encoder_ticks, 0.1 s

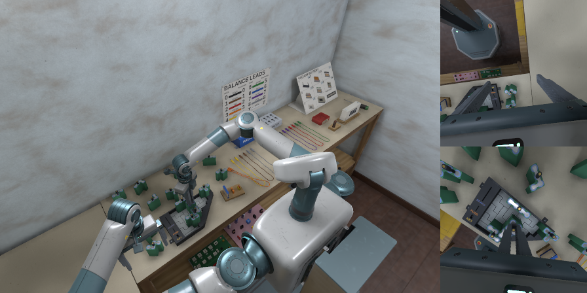R joints 103 -3 -106 87 -76 74 56, 545 142 108, 0 0 -100, 50 -86 0, 11. L joints 101 84 -71 136 -67 109 -124, 344 421 256, 0 0 -100, 0 100 0, 128. Torso joints 654. Base. Camera -139 413 1093, 61 -43 -66, -60 -80 -5
3217,2011,837,3038,1181,2888,2688,11,3199,3006,1237,3600,1288,3291,641,128,654,0,0,2048

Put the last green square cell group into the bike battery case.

3199,2008,824,3037,1164,2873,2693,0,3199,3006,1238,3600,1288,3291,641,128,654,0,0,2048
